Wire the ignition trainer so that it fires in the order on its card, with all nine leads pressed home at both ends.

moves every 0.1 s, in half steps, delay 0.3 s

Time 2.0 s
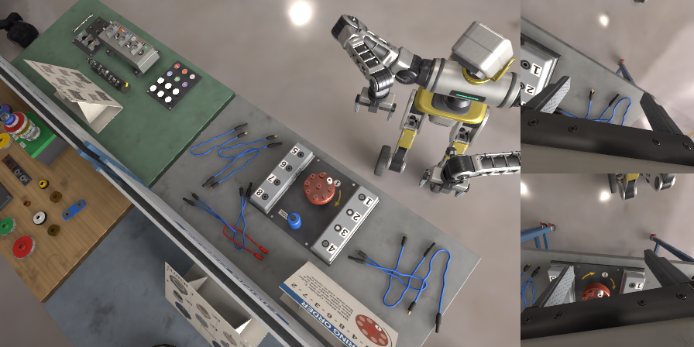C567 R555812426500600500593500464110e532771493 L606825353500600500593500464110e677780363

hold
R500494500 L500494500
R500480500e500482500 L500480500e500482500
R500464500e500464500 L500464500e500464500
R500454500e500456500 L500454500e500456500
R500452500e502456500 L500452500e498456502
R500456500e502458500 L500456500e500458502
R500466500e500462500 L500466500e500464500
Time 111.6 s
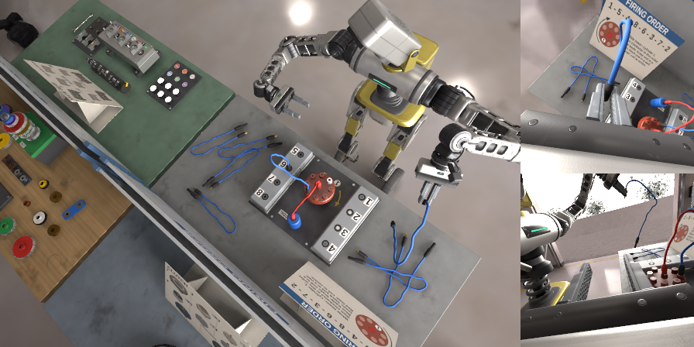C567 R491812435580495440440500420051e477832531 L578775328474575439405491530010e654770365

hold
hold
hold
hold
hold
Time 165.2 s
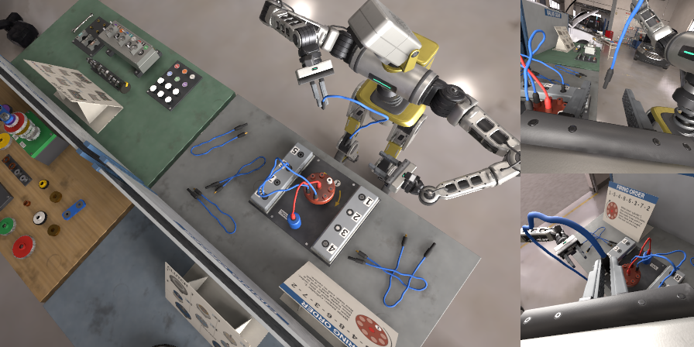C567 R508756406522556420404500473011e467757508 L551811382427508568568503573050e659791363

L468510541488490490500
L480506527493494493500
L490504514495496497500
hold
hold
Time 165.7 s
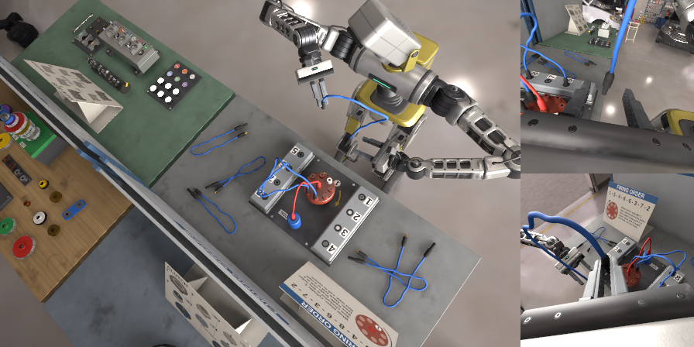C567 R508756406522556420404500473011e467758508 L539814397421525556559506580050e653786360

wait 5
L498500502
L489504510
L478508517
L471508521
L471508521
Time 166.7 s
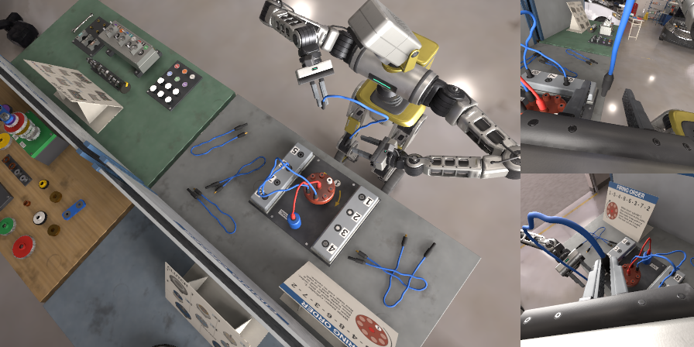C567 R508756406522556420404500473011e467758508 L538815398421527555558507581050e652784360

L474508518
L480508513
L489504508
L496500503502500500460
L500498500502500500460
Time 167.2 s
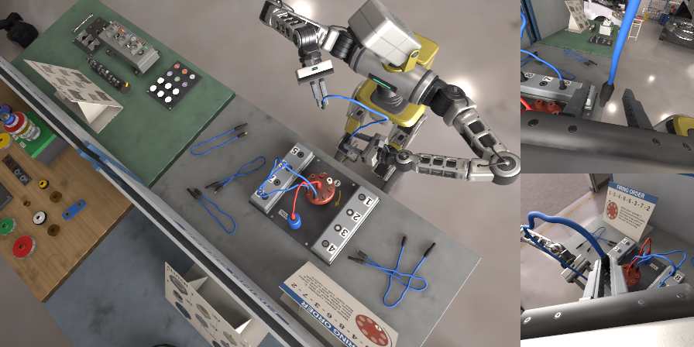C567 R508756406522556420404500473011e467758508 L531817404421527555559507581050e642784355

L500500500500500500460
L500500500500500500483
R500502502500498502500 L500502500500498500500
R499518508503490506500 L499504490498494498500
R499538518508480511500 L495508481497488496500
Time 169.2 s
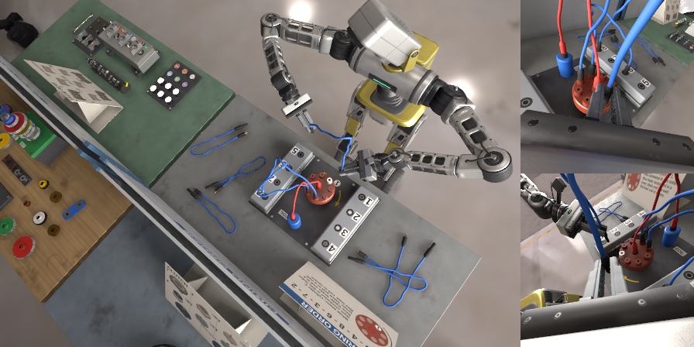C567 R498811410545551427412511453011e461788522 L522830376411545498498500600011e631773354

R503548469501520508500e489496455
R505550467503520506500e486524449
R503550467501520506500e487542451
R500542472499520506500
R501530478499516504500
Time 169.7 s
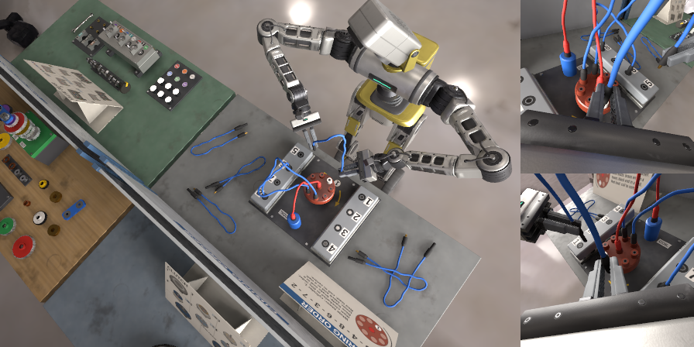C567 R499827400525555420404504473011e458784511 L521831375411546497496500600011e630772354

R500518486500510502500
R499506494500504502500
hold
hold
hold
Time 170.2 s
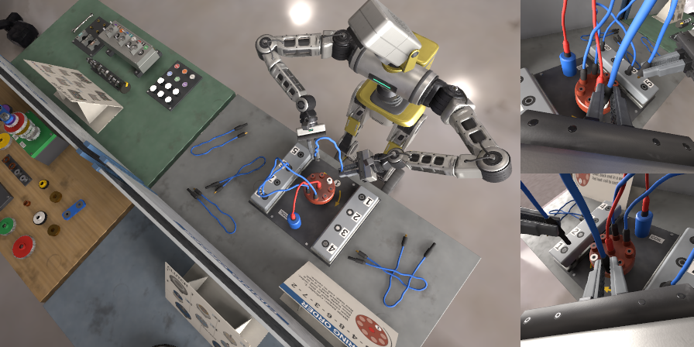C567 R499836394512556418401501486011e456793500 L521831375411546497496500600011e630773354

hold
hold
R501494492506508499500 L493504481500498502500
R505486479514516498500 L486512460
R509478466522526497500 L481520438
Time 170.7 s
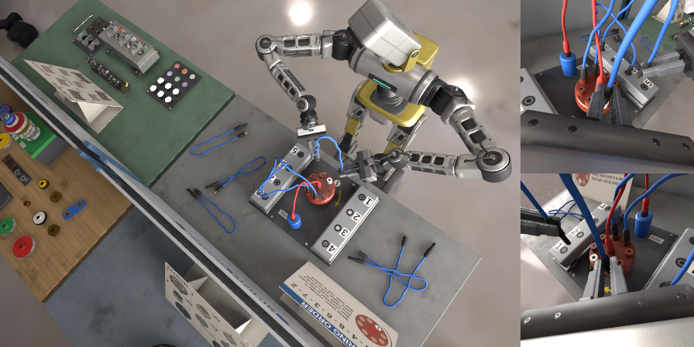C567 R500835394512556418401500486011e456793500 L521831375411546497496500600011e630773354

R514476457525534494500e513456399 L474522421498498502500
R521482450522542497500e524462381 L472524411
R526492447514548500500e538470375 L473526405
R528504445507550503500 L477524402500498502500
R526512445501550506500 L479522402
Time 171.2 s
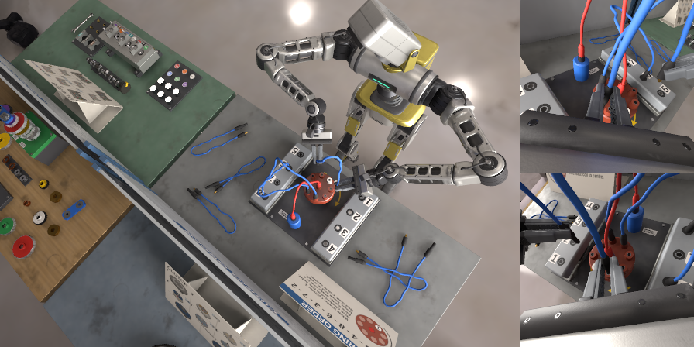C567 R502831385496569427401504509011e457787484 L516835360410544495495501600011e629777353

R520522444493548509500 L477522402
R510534446488546512500 L475524405500498500500
R500542449482542513500 L476526409
R493544456480534515500 L475526415500496500500
R493538469484524513500 L478524433
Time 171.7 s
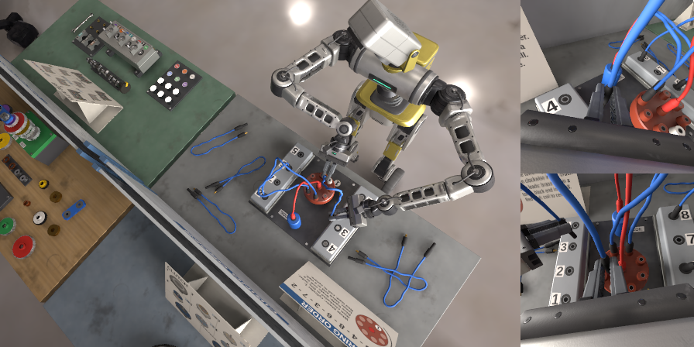C567 R508834370461569439416500554011e472784450 L509842333410544495494500600011e624787350

R495534481489516510500 L485524452
R497530490495508505500 L492526473
R499526496e507508493 L496526488
R500516500500500500500 L500516498
L500504500
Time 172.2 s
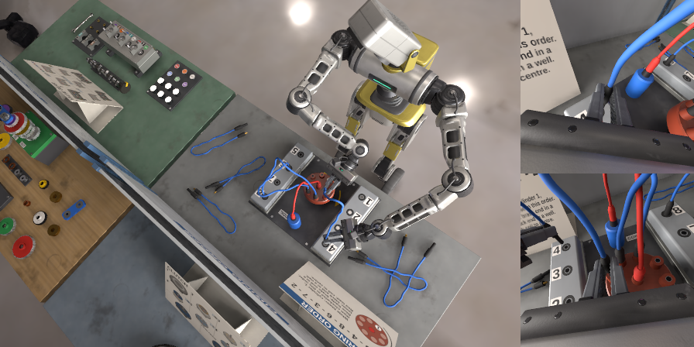C567 R507845361439555443432500574011e486793435 L504849314410544494493500600011e612797350

L500500500
hold
hold
R498504500 L500504502
R498508500 L500510502500500498500
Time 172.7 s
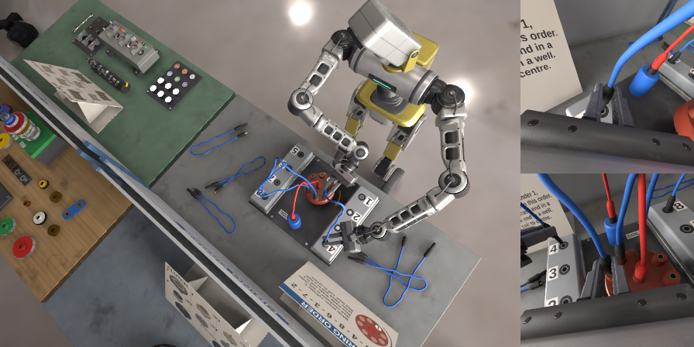C567 R507847361438555444433500574015e488795434 L503852314410544493493500600015e611800350

R498512500 L500516500
R500514500502500498500 L502518500502500498500
R500514500 L502520500
R500512500500500500500 L500522500
R500514500 L500522500
R500518500 L500522500
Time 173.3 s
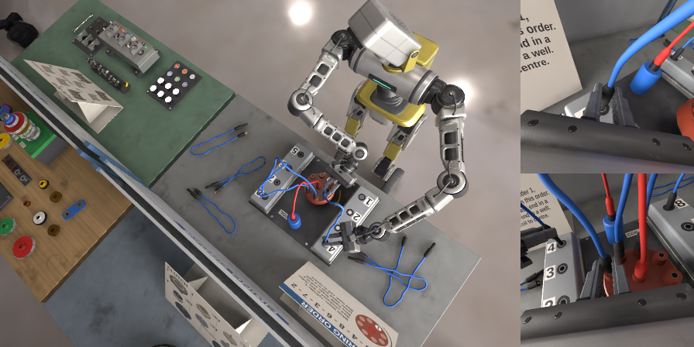C567 R507850361439555444432500574016e488796434 L504855314411545494493500600016e610801350

R500520500 L500530500
R500524500 L500530500
R500528500 L500534500
R500532500 L498542500
R500530500 L498546500
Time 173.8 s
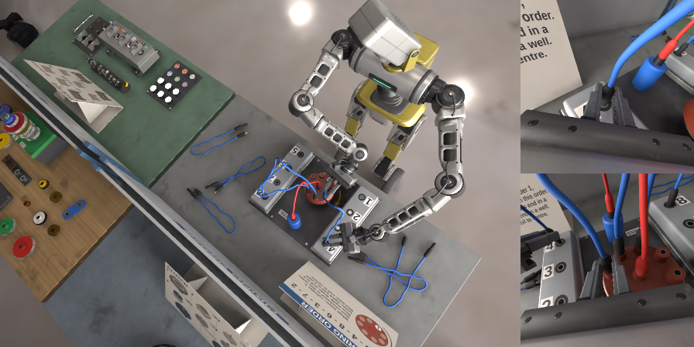C567 R507852361438554443433501574016e488798434 L504859314410544493493500600017e609806351

R500534500 L500544500
L500538500501500496500
hold
R498526500 L498528500
R498518500 L498520500
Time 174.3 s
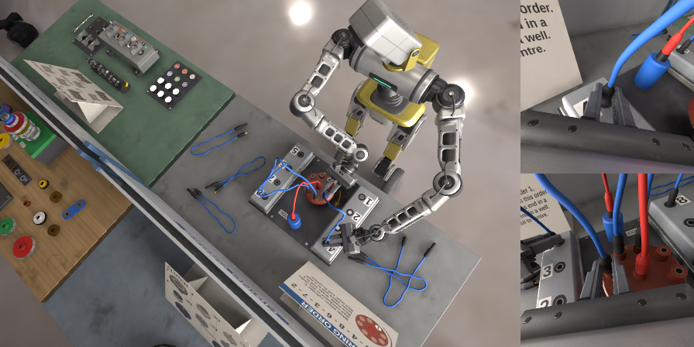C567 R507853361437552442433501574016e489799434 L504862314410543493493501600017e608809352

R498512500 L498512500
R500506500 L500506500
R500504500
hold
hold
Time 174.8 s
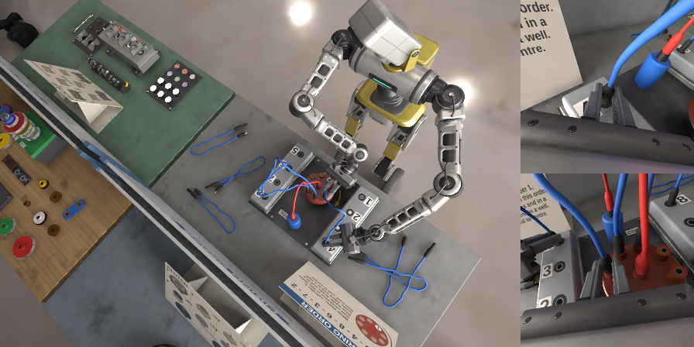C567 R507853361438554443433501574016e488798434 L504862314410544493492500600017e609808351

hold
hold
R500504500502500500511 L500506500500500498510
hold
L498502500500500500500
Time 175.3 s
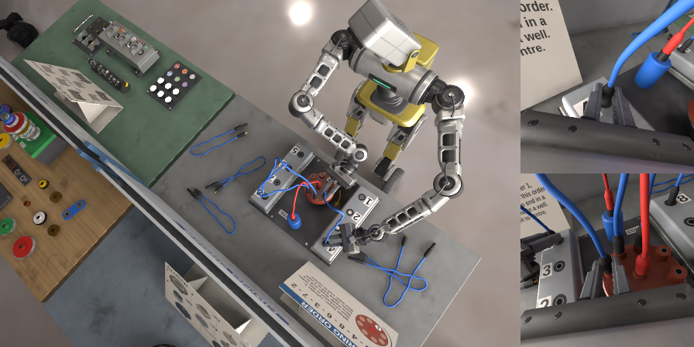C567 R507853361438555443432500574016e488798434 L504862314411545493492500600017e609808351

hold
hold
hold
L502498500
R505494505 L514492500
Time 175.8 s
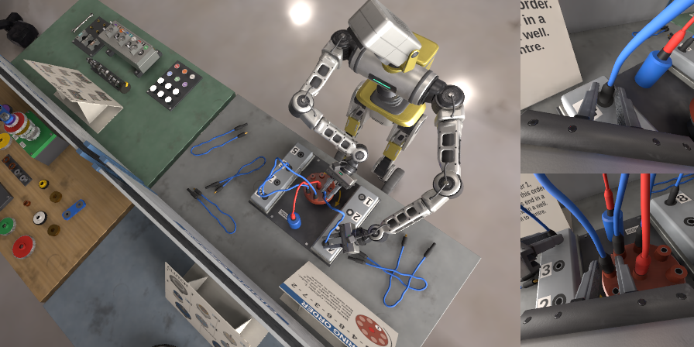C567 R507853361438555444433500574027e488798434 L504863314411545493492500600027e609808351

R514486514 L529484502500500500503
R519478519 L538478500500496500500
R521476521500498500524 L544476497500488500500
R512474526500492498500 L545476487498474498500
R501474532502486498500 L543478479497460496500
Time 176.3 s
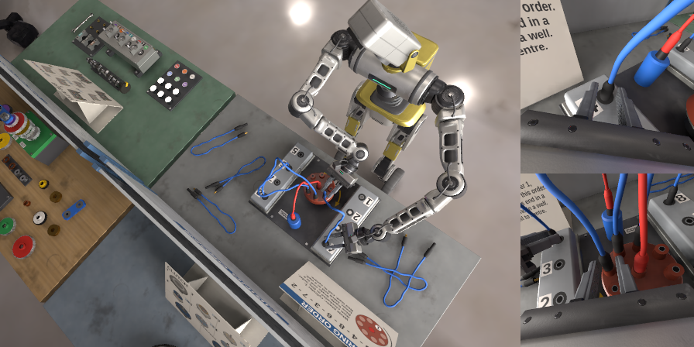C567 R508852362438555444433500574027e488798434 L507861314411545493492500600029e612806351

R483472537502476500500 L545480475497452496500
R470470543504466499500 L546482471497446496500
R463470548504460497500e421454593 L548482470497442494500e510466500
R459468551504458497500 L550482472499442494500
R460468555506458499500 L555484474501444492500
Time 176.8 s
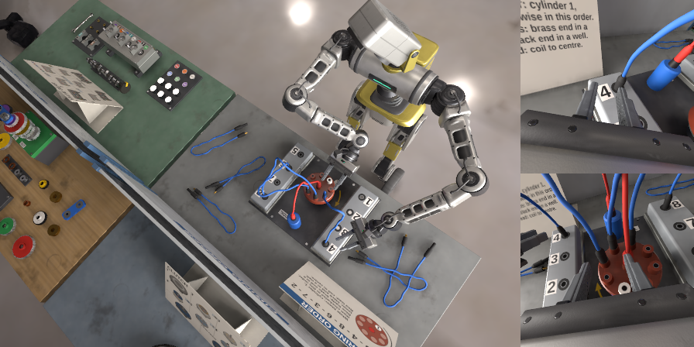C567 R510844370446556437424500565051e481792440 L519855310418546467464502593030e624796350

R462468554506458499500 L555484477504444489500e490488500
R462468554504456499500 L556484483510444488500e490490500
R462468556504456501500 L559486487514446488500
R462468558504456501500 L557484491518448487500
R466468556500456500500e508474630 L556486496521448489500
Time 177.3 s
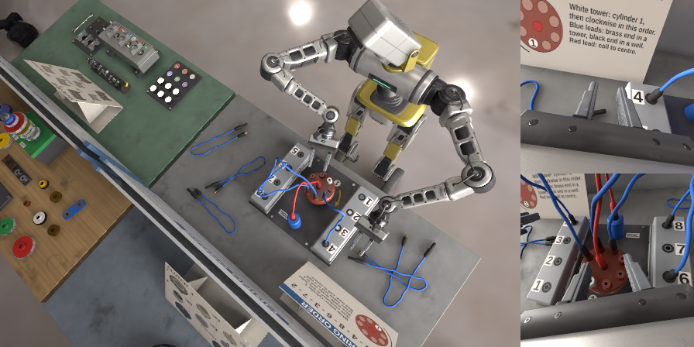C567 R499835385475560424405499531051e461781472 L534850303450551430421506561030e625789350

R475472546498462498500e517470599 L548488499521456491500
R483478533496470499500e518474566 L536490501517468495500
R486482526496476501500e516486550 L531494501516474498500
R486484528496478501500e511506549 L530494499516474498500
R486482530494476499500e506536554 L531492503518472499500
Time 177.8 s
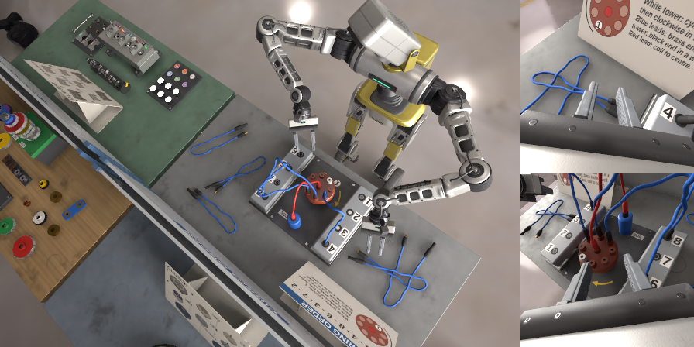C567 R490827400506561421400498491051e460774508 L550846301492567426402509519030e621784350

R489482532491472497500e504558552 L533492505520470499500
R491482534491470497500e505562546 L535492507520470499500
R494480537489468496500e508556541 L542492508525466502500
R496476543483464493500e514542536 L550490511531460505500
R501474544478462487500 L551488515536456509500
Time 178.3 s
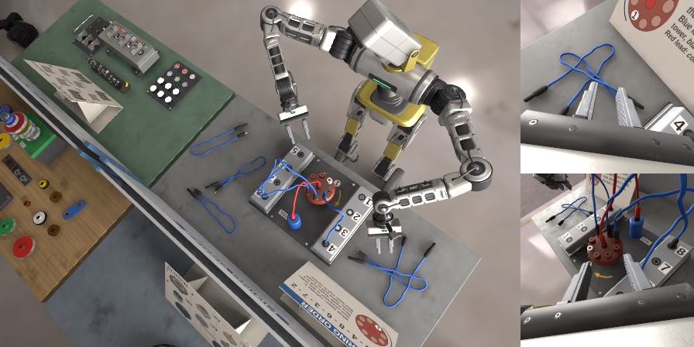C567 R486821408526556421405498468051e462780522 L559844302511579439401509494030e621782351

R504472542475462484500 L549486515536456511500
R510476539475466480500 L549486515533456515500
R514478536476468477500 L547488515533456517500
R516478536476470475500 L547486515531456520500e531494505
R514478536478470473500 L543484514529456520500
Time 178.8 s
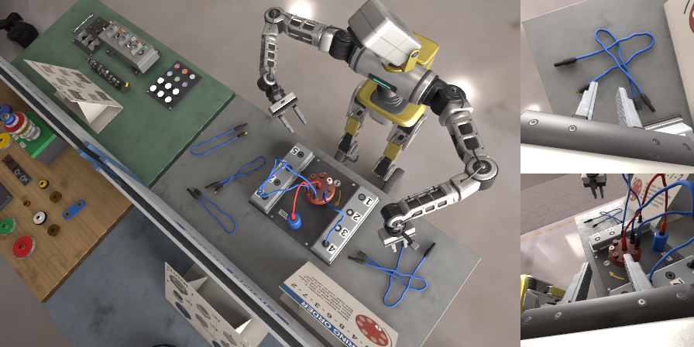C567 R485815420556539426421499439051e465790532 L572841306523593472409510460030e624781351

R511480535480472475500 L540484512526458522500
R511482531485474478500 L538486510524460523500
R510488523489480481500 L531488507519468519500
R507492517492486485500 L521492507512478514500
R501496510 L511496504507488509500
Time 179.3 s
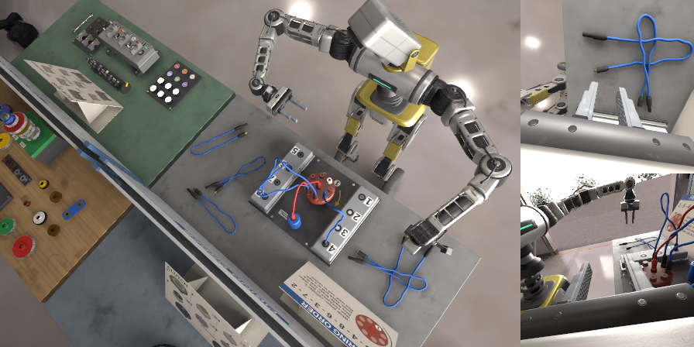C567 R488809430580507441441500419051e465793531 L584837310507599507430510429030e634782353

hold
R500500500500500500500
hold
hold
B504500492
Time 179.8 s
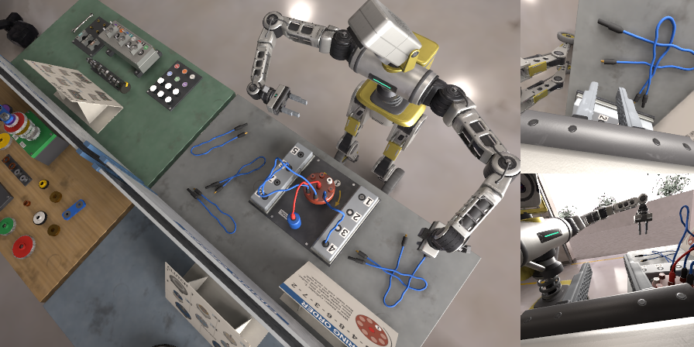C567 R490807434586495450450500413051e464793529 L589835311493598518443511418030e641784355

B510500476
L496500499 B518499459
R496502501 L494500499 B523499447
L494500499 B525499441
B524499443
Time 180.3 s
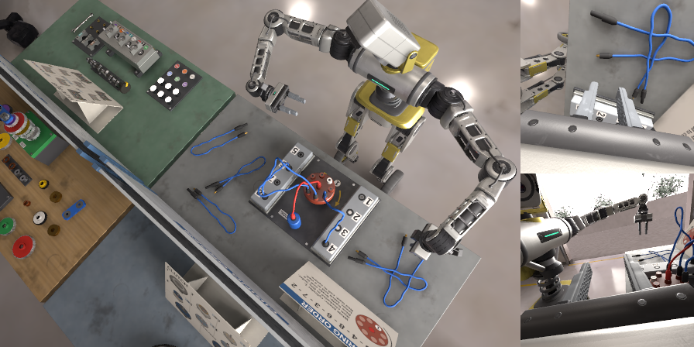C567 R487806436584495446446500416051e465793531 L580835309494598518439511421030e636784351

B520499453
B513499469
L504500501 B505500487
R504498499 L508498501
hold
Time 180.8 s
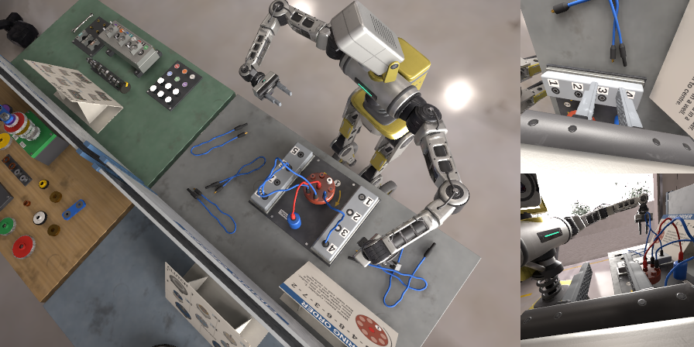C567 R473807447572495431431500428051e471793545 L540835304498598519426511434030e601784334

hold
hold
hold
hold
R501506496500496500500 L504516499499490506500
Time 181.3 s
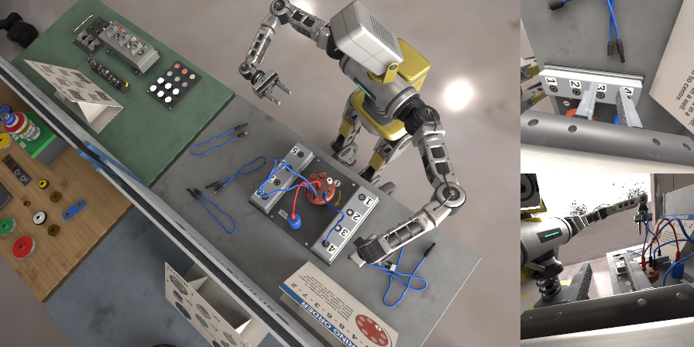C567 R472807448571495429429500429051e472793546 L536835304498598519424511436030e598784332

R501512492498494500500 L508536499500478512500
R503512493500498500500 L510560497503470520500
R504510497502504500500 L509576495506466525500
R502508502 L505586493515472530500
L500590490519480532500
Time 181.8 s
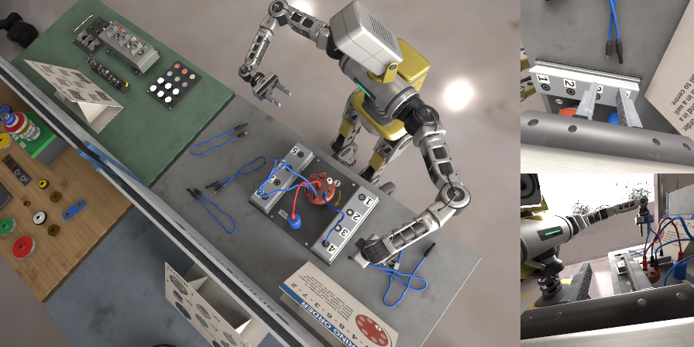C567 R472808447572494431431499428051e470793544 L537838304492598518429508430030e602786333

L500586484514476528500
L499576482509468521500
R500498500 L502554488504470514500
L503532491501476506500
L501514496500486502500
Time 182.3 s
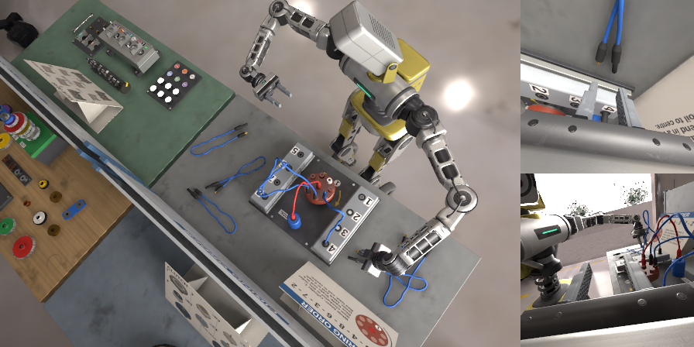C567 R473810447571495430430500429051e471793545 L538862301462589524449501414030e612796334

hold
hold
L500500500
hold
hold
hold
R502500500
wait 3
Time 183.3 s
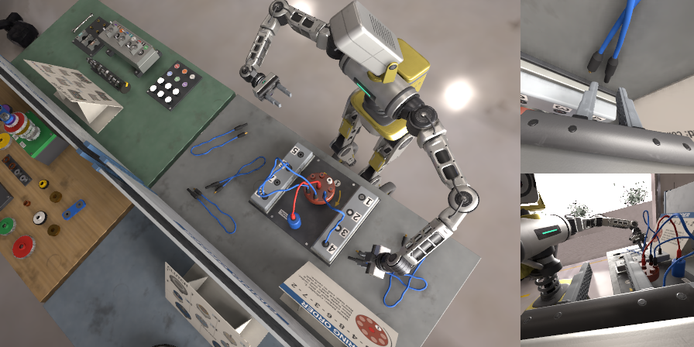C567 R473809447571495430430500429051e470793545 L538870299452586518465501406030e614798335

L490506503498500498492
L479512509e485496494
L472518512499500496500
L469518511499500496500
L473518510499502496500
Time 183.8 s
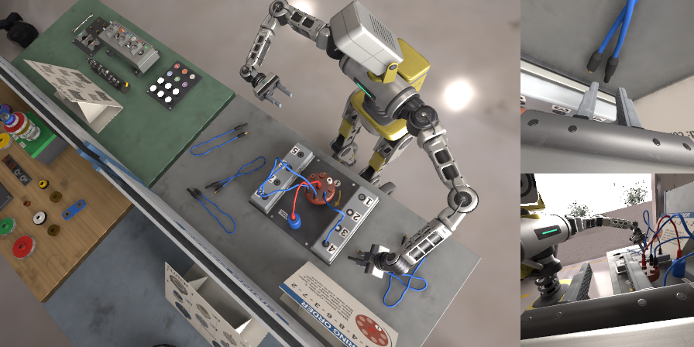C567 R473809447571495430430500429051e470793545 L537871300453587517465500406021e614798335

L481514507
L488516504
L496520501
L500516500
L500510500
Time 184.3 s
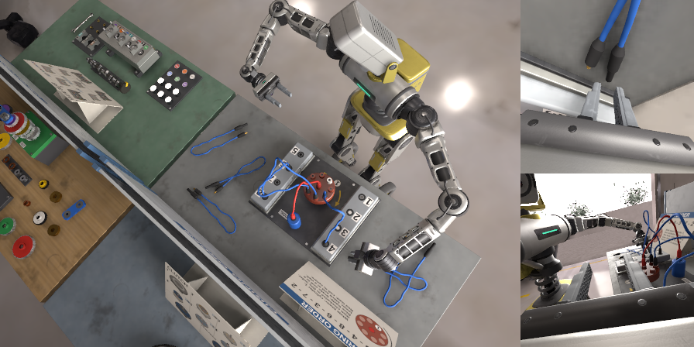C567 R473809447571495430430500429051e471794545 L530875302456588517465501406022e607799333

L500508500
L500510500
L500510500
L500508500
L500506500
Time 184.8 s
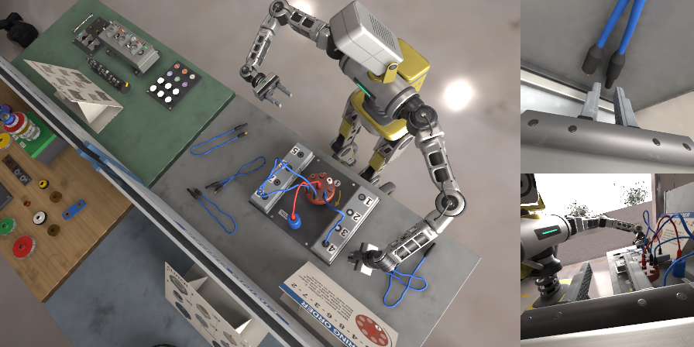C567 R473809447571495430430500429051e471794545 L530879302455588517465501406022e606800333

L500508500
L500510500
L500508500500500500478
hold
hold
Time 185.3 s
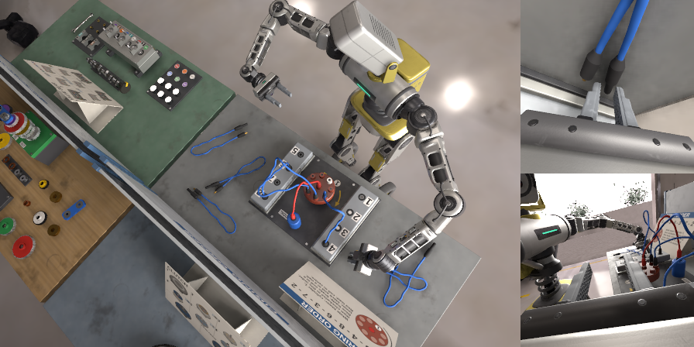C567 R473809447571495430430500429051e471794545 L530882302456588518464501407022e605801333

hold
L500500498
L497498492
L494496487
L494500485
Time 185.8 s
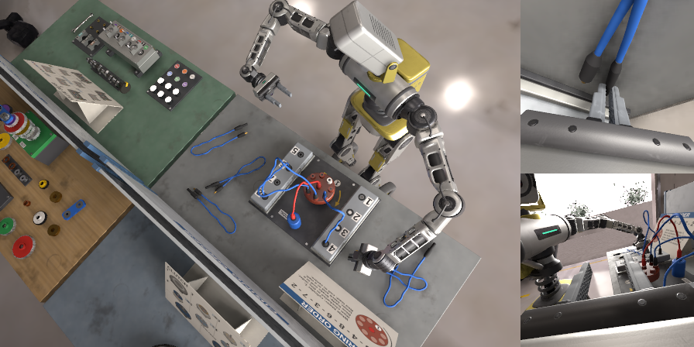C567 R473809447571495430430500429051e471794545 L530882302455588518465501407007e605802333

L496504486500500500522
hold
L500502498
hold
hold
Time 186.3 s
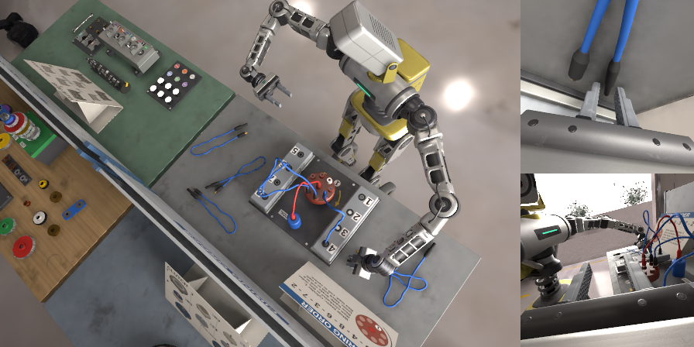C567 R473809447571495430430500429051e471794545 L529882299455588518465501406029e602803333

L510498497
L519498493
L521498493
L521500493
L519500493
L519500491
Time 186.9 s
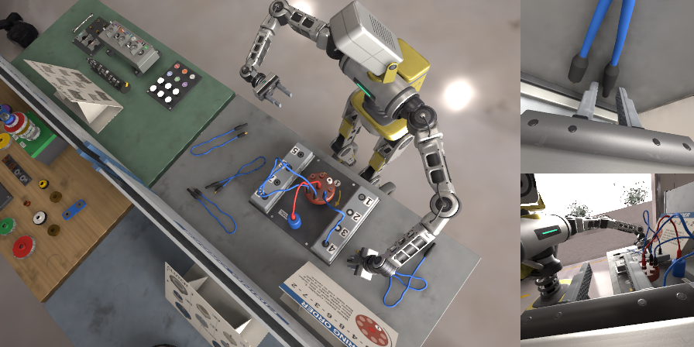C567 R473809447571495430430500429051e471794545 L531882298455588517465501407029e603803333

L517502493
L515502494
L510502497
L504500499500500500471
L500500500
